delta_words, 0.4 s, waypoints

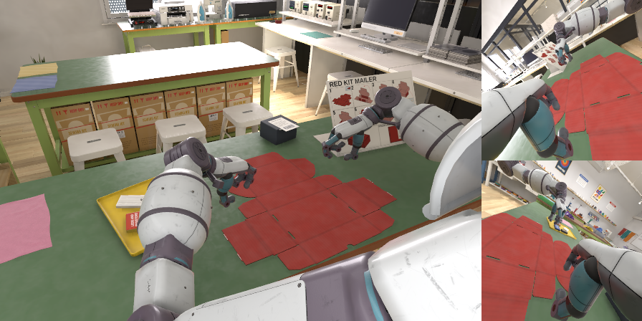R 333 605 986, -23 97 -4, -96 -23 -17, 28, tips 24 25 133, 25 92 135, 8 54 93. L -8 607 788, 16 98 16, -65 22 -72, 28, tips 24 -25 133, 25 -91 135, 8 -54 93. Base. Camera 685, 0 53 85, 100 1 0

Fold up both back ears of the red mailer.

R left 2 down 59 away 3 cw 1 close 1t500500500i500500499m500500500 L right 4 down 53 away 22 ccw 1t500500500i500500500m500500500 B500500500
